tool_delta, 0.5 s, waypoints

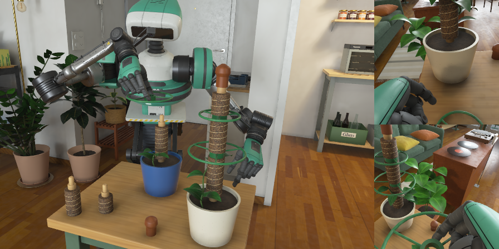R -111 188 883, 49 87 -3, -6 0 -100, 20, tips 16 20 125, 15 66 126, 7 45 63, -10 43 56, -22 42 51. L 165 437 847, -49 87 -4, -6 1 100, 49, tips 15 -3 124, 15 -91 126, 6 -43 74, -10 -40 66, -22 -39 59. Base. Camera 516, 1 30 95, 100 -4 0

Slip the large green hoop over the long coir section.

R513495548500501500485t500507499i501493499m500500501r500500501l500500501 L501500498500500500501t500500500i500500500m500500500r500500500l500500500 B500500500
